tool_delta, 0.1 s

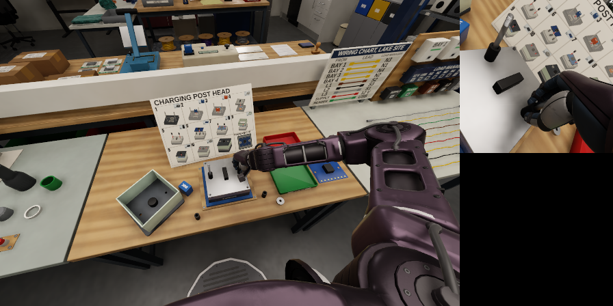R 38 549 355, 0 100 2, -53 -2 85, 10, tips 13 28 104, 20 51 105, 5 50 105, -9 36 47, -18 35 43. Base. Head -13 52. Camera 642, 0 78 62, 100 0 0

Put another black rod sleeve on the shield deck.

R499500501500500500499t500499500i500501500m500501500r500500500l501499501 B500500500
